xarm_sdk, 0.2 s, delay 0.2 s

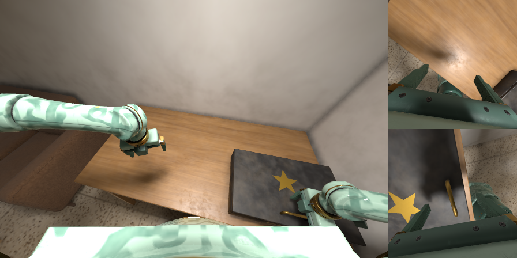R 171 -401 144, -4 0 -100, -97 24 4, 110. L 362 176 293, 18 6 -98, 24 -97 -1, 110. Base. Head 0 50. Camera 105 0 731, 64 0 -77, 0 -100 0
right.set_servo_cartesian([171.0, -400.7, 143.7, 177.8, -0.7, -103.7])
right.set_gripper_position(849)
left.set_servo_cartesian([361.9, 175.9, 292.6, -179.3, -10.7, 13.6])
left.set_gripper_position(849)
base.move(0.0, 0.0, 0.0)
head.move(-0.1, 50.0)

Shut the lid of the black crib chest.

right.set_servo_cartesian([175.3, -401.6, 183.0, 177.7, -0.7, -103.7])
base.move(-0.1, 0.0, 0.0)
head.move(-0.2, 50.0)
